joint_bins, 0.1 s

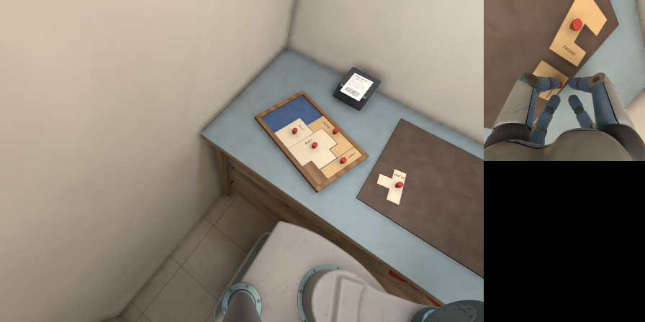R joints 72 -48 38 93 9 31 63, 556 -413 67, 23 -25 -94, -8 -97 24, 30, tips 0 -25 157, 25 0 157, 0 24 157, -25 0 157. Torso joints 576. Base. Camera -10 199 727, 35 25 -90, 58 -81 0

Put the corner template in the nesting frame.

128 128 131 130 128 124 129 48 128 128 128 128 128 128 128 128 128 128 128 128 128 128 128 128
